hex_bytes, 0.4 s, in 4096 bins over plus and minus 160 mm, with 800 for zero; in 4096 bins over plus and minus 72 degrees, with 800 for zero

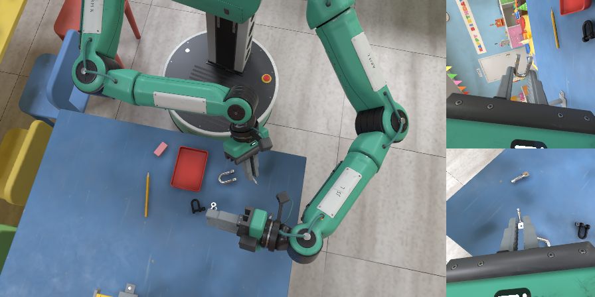R 83 851 167, 18 76 -62, -78 -27 -56, 10. L -18 766 48, -94 18 27, 6 91 -41, 23. Camera 1727, 1 96 27, 100 -1 0

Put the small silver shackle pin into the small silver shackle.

84A8F07587937B763DFF8800800800800800800FFF
